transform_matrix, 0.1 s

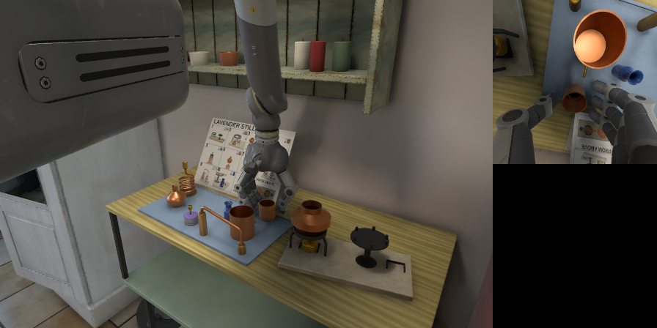R 657 -5 56, 0 0 -100, 12 99 0, 58, tips 0 -41 176, 30 39 178, 0 39 178, -30 39 178. Base. Camera -84 -228 484, 87 33 -38, 34 -94 -2
matrix: -0.992 0.124 0.002 0.657 0.124 0.992 -0.003 -0.005 -0.003 -0.002 -1.000 0.056; gripper: 0.058; thumb: 0.000 -0.041 0.176; index: 0.030 0.039 0.178; middle: 0.000 0.039 0.178; ring: -0.030 0.039 0.178
base: 0.000 0.000 0.000

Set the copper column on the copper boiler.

matrix: -0.992 0.123 0.005 0.658 0.123 0.992 -0.003 -0.005 -0.006 -0.002 -1.000 0.042; thumb: 0.000 -0.042 0.176; index: 0.030 0.040 0.178; middle: 0.000 0.040 0.178; ring: -0.030 0.040 0.178
